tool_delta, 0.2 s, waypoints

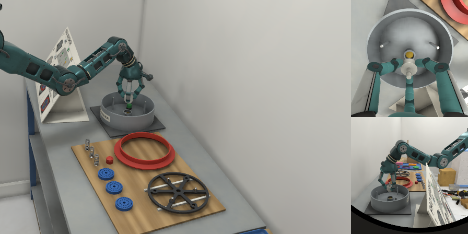R -85 836 1621, 0 100 0, -87 0 -50, 32, tips 0 -25 152, 20 12 152, -22 12 152. Base. Camera 945, 7 49 87, 99 -13 0

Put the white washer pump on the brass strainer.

R502500518500500500485t500513495i485489492m515491493 B500500500
